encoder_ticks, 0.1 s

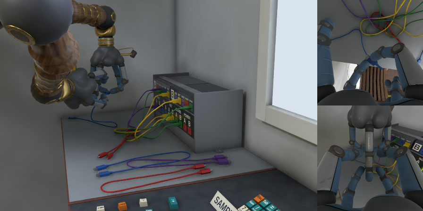R joints 42 82 -129 130 -45 -41 -110, 573 105 1003, 54 82 -18, 53 -49 -70, 55, tips 0 -37 179, 37 0 179, 0 37 178, -37 0 179. L joints -59 85 95 111 -83 -87 94, 631 197 964, 0 0 -100, 83 -55 0, 10, tips 0 14 162, 116 0 177, 0 -15 162, -127 0 173. Torso joints 341. Base. Camera 459 -1056 1209, 27 93 -23, 96 -29 -3
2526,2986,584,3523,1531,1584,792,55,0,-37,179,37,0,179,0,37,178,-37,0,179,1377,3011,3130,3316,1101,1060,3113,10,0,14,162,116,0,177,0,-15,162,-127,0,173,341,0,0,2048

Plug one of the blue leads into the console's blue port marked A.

2462,2974,613,3473,1572,1574,786,46,0,-32,179,32,0,179,0,33,178,-32,0,179,1375,3012,3129,3318,1101,1060,3114,0,0,8,157,115,0,177,0,-4,155,-130,0,171,341,0,0,2048
